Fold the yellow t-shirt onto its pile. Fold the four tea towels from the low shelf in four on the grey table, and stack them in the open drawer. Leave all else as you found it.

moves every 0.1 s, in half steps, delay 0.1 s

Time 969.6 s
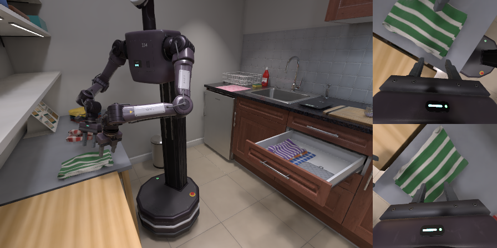C523 R363625467486593467402492518045e351557565 L395625447466593513561511578055e493565451

R526510527506466500500 L495510521496522493503
R526510527504466499500 L493510521496522493500
R529512526504464501500 L491512520496522493500
R527512525504464501500 L490514522496522493500
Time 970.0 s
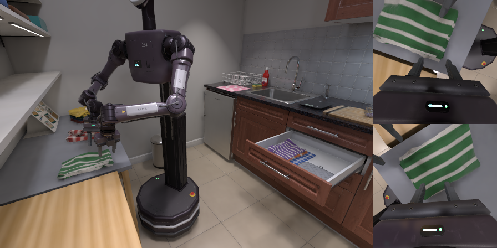C523 R369628473495595468401492490049e349554568 L393628451474595515574509566058e486563450

R525512523504468499503 L491514520495520495503
R524512519504472499500 L491512520495518495500
R523512516504474501500 L492510516497516495500
R519510513504478501500 L494508515499514496500
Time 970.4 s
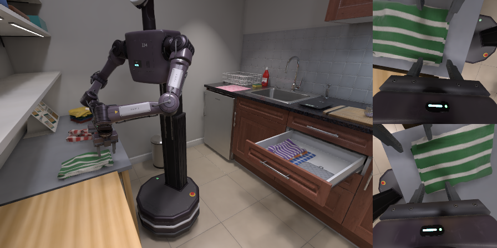C523 R374631478503596471406493466052e347552570 L390631456482597516584507554061e479562450

R516508510502482500500 L495506513499510498500
R515504506502486500500 L496504507498508500500
R511502505502492500500 L499504506499506498500
R505502503500496500500 L501502504
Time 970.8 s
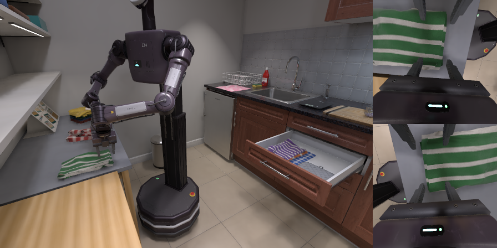C523 R377632480506596473411493454052e347552569 L389633458485598516588506547061e474560451

R503500503
hold
hold
hold
hold
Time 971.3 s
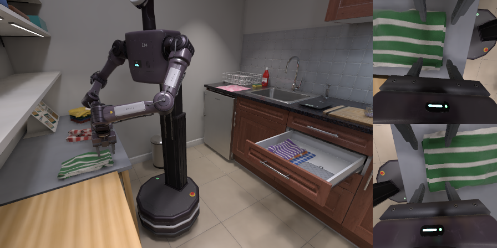C523 R377633480506596473412493454052e347552569 L389633458486598516588505546061e473560451

R502500499
L504498499
R502498499
hold
hold
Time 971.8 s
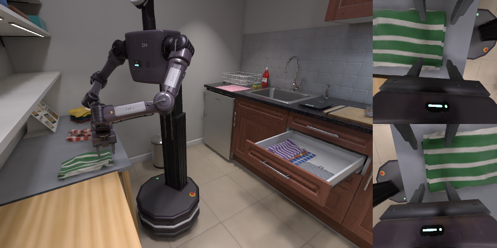C523 R377633480506596473412493454052e347552569 L389633458486598516588505547061e473560451

hold
R503516503 L506516500
R504534507e503504497 L509534496
R506540510 L511540497
R504536507500500500500 L511536497
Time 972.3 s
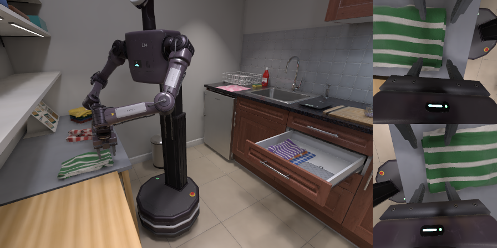C523 R378637480506596474412493453052e347552569 L390637458486598516588505546061e474561451

R505526505 L507526498
R503514503 L502514500500500502500
R502508500 L501508502
R502508500 L504508501
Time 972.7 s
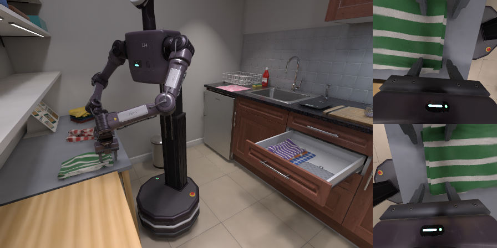C523 R378643481507596474412493453052e349553569 L390643457486598516588506546061e475562452

R502508500 L502508500
R502508500500500500494 L502508500500500500495
R500504500 L500504500
R498502500500500502490 L500502498500500502489
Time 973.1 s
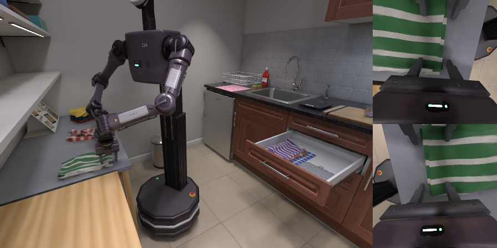C523 R378645481507596474412493453052e349554569 L391645457485598516588506546061e475562452

L499502498
R495502497499500504488 L499502498498500501494
L497502497
R497502497499502504495 L497502497500500502495
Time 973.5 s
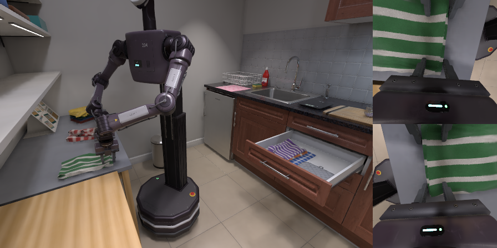C523 R378645481506596473412492453038e349554569 L390645457485598515588507546044e475562452

R495502497
R497502497498500501495 L497502497499500504494
R495502497497500503500 L495502497
R498502500499500504495 L498502500497500503494
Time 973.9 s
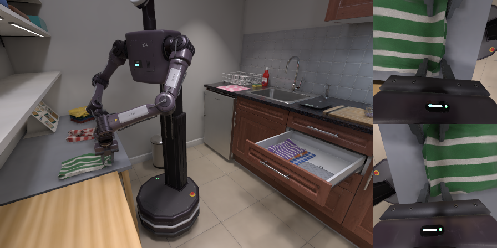C523 R377645481504596473412491454028e349554569 L389645456483597515588508546034e475562452

R497502497499500506500 L497502497
R497502497497500505495 L497502497499500504494
R495502497497500505500 L495502497499500506500
R494502499497500505494 L498502500497500505495
